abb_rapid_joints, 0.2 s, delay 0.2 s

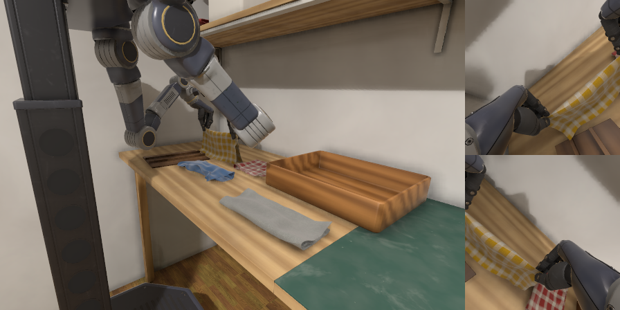R joints -5 50 -62 88 12 -91 59, 476 97 879, 0 0 -100, 99 17 0, 0, tips 14 35 126, 21 50 125, 4 50 127, -13 47 122, -27 49 109. L joints 33 18 -9 111 19 -94 -19, 463 316 880, 1 0 -100, -100 5 -1, 0, tips 15 -37 125, 21 -50 125, 4 -50 125, -12 -47 122, -28 -49 109. Torso joints 554. Base. Camera -116 -705 1070, 56 78 -27, 81 -58 1
T_ROB_R: MoveAbsJ [-4.5,49.5,-62.2,88.4,12.5,-91.2,58.6], vmax, fine, tool0;
T_ROB_R: g_MoveTo 0.0;
T_ROB_R: Set_thumb [14.4,35.4,125.7];
T_ROB_R: Set_index [20.7,49.7,125.4];
T_ROB_R: Set_middle [4.2,50.2,126.8];
T_ROB_R: Set_ring [-12.7,47.2,122.0];
T_ROB_R: Set_little [-27.1,48.9,109.5];
T_ROB_L: MoveAbsJ [32.8,18.3,-8.8,110.9,18.5,-94.0,-19.2], vmax, fine, tool0;
T_ROB_L: g_MoveTo 0.0;
T_ROB_L: Set_thumb [14.6,-36.8,125.1];
T_ROB_L: Set_index [20.8,-49.5,125.4];
T_ROB_L: Set_middle [3.7,-49.5,124.8];
T_ROB_L: Set_ring [-12.2,-47.1,121.7];
T_ROB_L: Set_little [-28.0,-49.1,109.5];
Set_torso [553.8];
Set_base [0.0,0.0,0.0];

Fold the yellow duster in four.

T_ROB_R: MoveAbsJ [-5.3,50.3,-61.2,94.1,12.4,-99.2,60.8], vmax, fine, tool0;
T_ROB_R: Set_thumb [16.4,54.7,119.6];
T_ROB_R: Set_index [20.0,42.3,122.6];
T_ROB_R: Set_middle [4.7,43.0,123.2];
T_ROB_R: Set_ring [-12.6,47.5,122.0];
T_ROB_R: Set_little [-27.5,49.2,109.4];
T_ROB_L: MoveAbsJ [35.0,21.1,-10.8,114.3,21.5,-100.6,-18.8], vmax, fine, tool0;
T_ROB_L: Set_thumb [16.7,-53.6,119.2];
T_ROB_L: Set_index [20.1,-42.1,122.7];
T_ROB_L: Set_middle [4.0,-46.7,123.2];
T_ROB_L: Set_ring [-12.2,-47.4,121.7];
T_ROB_L: Set_little [-27.9,-49.5,109.5];
